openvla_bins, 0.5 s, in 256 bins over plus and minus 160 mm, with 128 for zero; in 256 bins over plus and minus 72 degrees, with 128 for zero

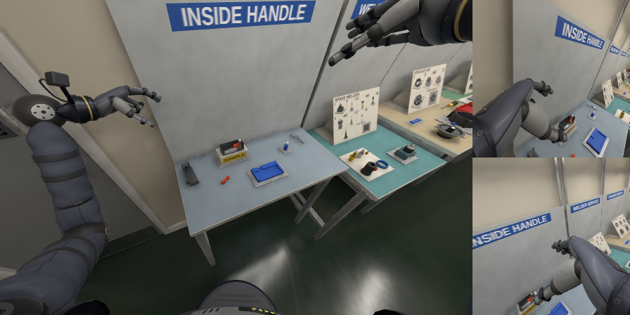R 200 -212 291, -57 0 82, 53 -76 37, 96, tips 15 -12 123, 21 106 124, 4 106 125, -13 107 122, -28 104 102. L -253 -145 484, 78 25 58, 5 89 -45, 86, tips 15 5 124, 24 -95 126, 6 -99 125, -10 -40 66, -22 -39 60. Base. Head 1 46. Camera 651, 0 -69 -72

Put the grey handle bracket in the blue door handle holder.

128 128 128 128 128 128 255 128 128 128 128 128 128 128 128 128 128 128 128 128 128 128 132 167 172 108 83 88 137 128 118 128 128 137 128 128 138 128 128 128 128 128 128 128 128 128 128 128 128
